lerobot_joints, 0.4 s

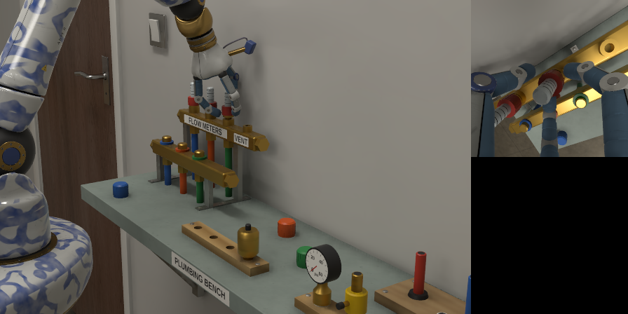R joints 21 21 20 93 -20 46 -173, 611 -83 206, 37 -16 -92, -93 -4 -36, 38, tips 0 -27 147, 24 13 147, -23 13 147. Torso joints 527. Base. Camera -685 -931 541, 81 52 -28, 54 -84 0
{"j1.pos": 20.6, "j2.pos": 20.9, "j3.pos": 19.6, "j4.pos": 93.3, "j5.pos": -20.5, "j6.pos": 46.2, "j7.pos": -172.8, "grip.pos": 27, "thumb_x.pos": 0.0, "thumb_y.pos": -26.7, "thumb_z.pos": 146.7, "index_x.pos": 23.6, "index_y.pos": 13.3, "index_z.pos": 147.1, "middle_x.pos": -23.3, "middle_y.pos": 13.5, "middle_z.pos": 146.9, "t1.pos": 527.3, "forward.pos": 0.0, "left.pos": 0.0, "turn_left.pos": 0.0}

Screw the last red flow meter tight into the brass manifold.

{"j1.pos": 20.2, "j2.pos": 21.1, "j3.pos": 19.0, "j4.pos": 93.6, "j5.pos": -20.3, "j6.pos": 45.6, "j7.pos": -170.1, "grip.pos": 18, "thumb_x.pos": 0.0, "thumb_y.pos": -20.5, "thumb_z.pos": 146.7, "index_x.pos": 16.5, "index_y.pos": 9.8, "index_z.pos": 147.1, "middle_x.pos": -17.2, "middle_y.pos": 9.8, "middle_z.pos": 147.0, "t1.pos": 527.3, "forward.pos": -0.1, "left.pos": 0.1, "turn_left.pos": 0.0}
